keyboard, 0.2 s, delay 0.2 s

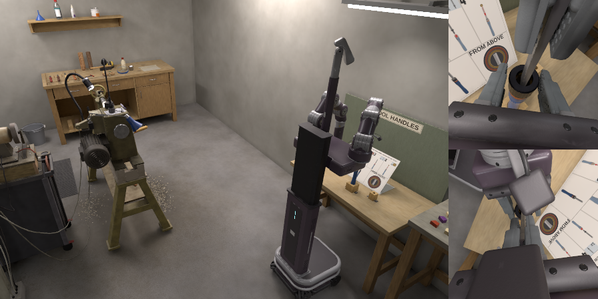R 1021 1156 2039, -11 99 5, 35 -1 94, 10. L 1025 1248 2038, 77 57 -29, -35 1 -94, 47. Base. Camera 1524, 0 49 87, 100 0 0

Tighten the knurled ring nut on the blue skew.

R> d1 w1 i1 e24 x10 L> x1
